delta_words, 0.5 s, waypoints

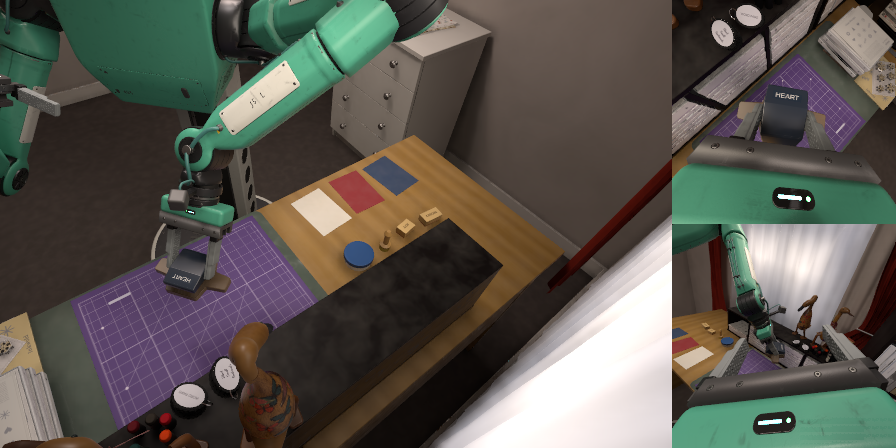R -450 376 488, 92 7 -39, -33 -42 -85, 110. L -214 596 373, -16 82 -55, -96 1 28, 61. Camera 844, 5 78 63, 100 -7 0

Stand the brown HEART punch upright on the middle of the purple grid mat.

R left 1 tipaway 0 L left 36 down 6 away 32 cw 6 close 10
